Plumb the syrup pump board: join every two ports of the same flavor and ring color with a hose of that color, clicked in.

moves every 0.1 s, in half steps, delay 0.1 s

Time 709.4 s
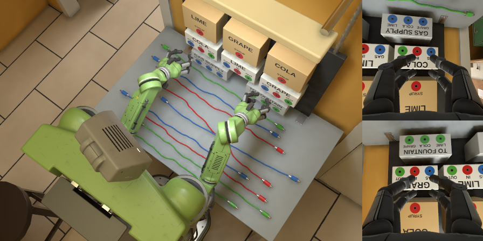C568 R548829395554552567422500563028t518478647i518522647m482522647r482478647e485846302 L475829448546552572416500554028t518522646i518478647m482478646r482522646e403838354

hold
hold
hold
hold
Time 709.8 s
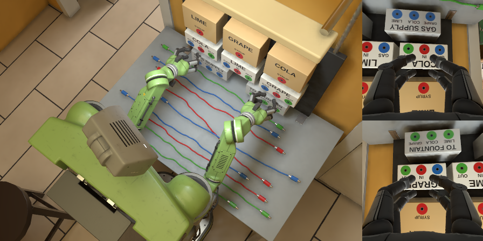C568 R550828394555551566423500564028t518478647i518522647m482522647r482478647e485846302 L477828448547552571417500555028t518522646i518478647m482478646r482522646e404838355

hold
hold
hold
hold
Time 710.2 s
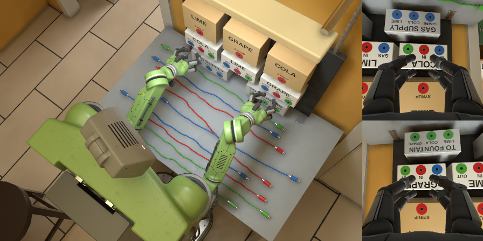C568 R550829395555552566423500564028t518478647i518522647m482522647r482478647e486846303 L478829449547552571417500555028t518522646i518478647m482478646r482522646e404838356

hold
hold
hold
hold
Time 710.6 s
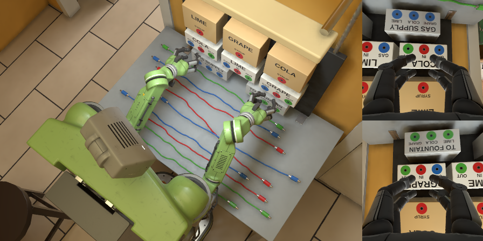C568 R550829394555552566423500564028t518478647i518522647m482522647r482478647e485846303 L477829448547552571417500555028t518522646i518478647m482478646r482522646e404838356

hold
hold
hold
R508514480500506500500 L485514509500492500500
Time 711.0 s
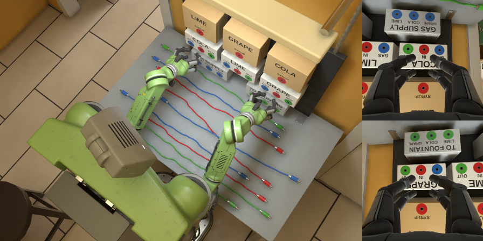C568 R550829395555552566423500564028t518478647i518522647m482522647r482478647e485846302 L478829448547552571417500555028t518522646i518478647m482478646r482522646e404838356

R518530462497514501500 L473530519497484501500
R528542449496530505500 L464542528495470502500
R535546443495544507500 L460548533494458504500
R544550442494554508500 L448556546491450505500
